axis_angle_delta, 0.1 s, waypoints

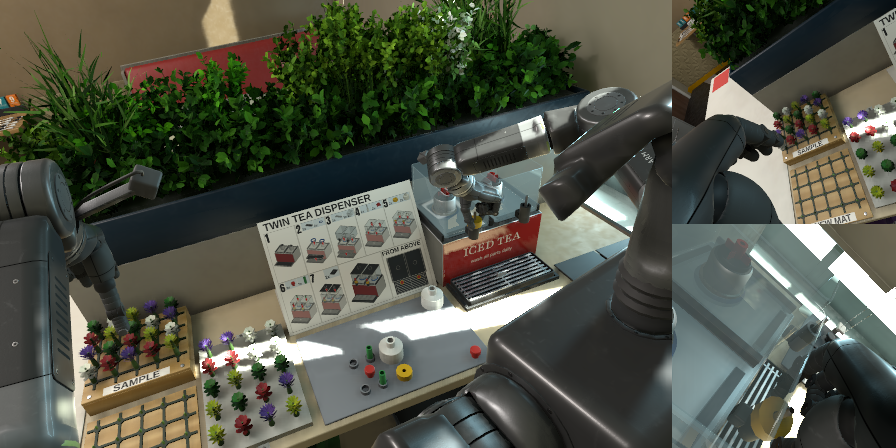R 501 -298 1015, 0 -3 -100, -10 -99 3, 14, tips 5 26 124, 22 66 125, 6 45 70, -10 42 62, -22 41 56. L 377 464 1313, 0 0 -100, -100 0 0, 96, tips 15 12 123, 21 -106 124, 4 -106 125, -13 -107 122, -28 -104 102. Base. Camera -143 393 1670, 74 -36 -56, -51 -85 -13

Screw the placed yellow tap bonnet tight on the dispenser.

right position: 0.2 0.1 0.1; rotation: 0.61 -0.69 -0.39 0.1; gripper: 0.0; thumb: 1.5 1.9 -0.6; index: -0.2 -1.7 -0.6; middle: 0.0 0.0 -0.1; ring: 0.0 0.0 -0.1; little: 0.0 0.0 0.0
left position: 0.1 0.1 0.0; rotation: 0.97 0.22 0.03 0.1
base: 0.1 0.0 0.0
